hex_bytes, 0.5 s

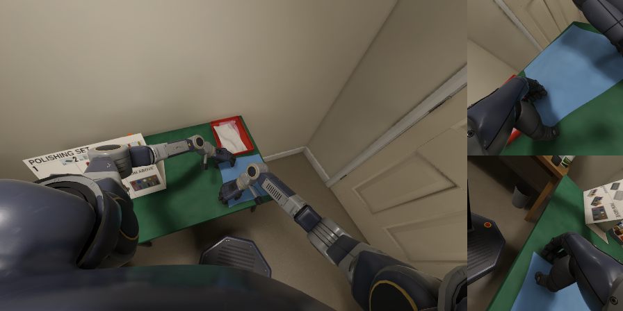R -10 743 241, 1 100 0, -96 1 -28, 35, tips 15 24 124, 21 75 125, 4 73 125, -12 70 121, -27 72 109. L -49 736 427, 3 100 0, -98 3 -19, 68, tips 15 -5 124, 21 -88 125, 4 -88 125, -13 -89 122, -27 -89 109. Base. Head 12 56. Camera 758, 0 83 56, 100 0 0

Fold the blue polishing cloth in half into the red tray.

7FD7BC804800800800ED27F97BA8268007E98088007C380C8007E88007FF7E780080080080080080080049A800800800800800800800800800800800800800800800800800800800800
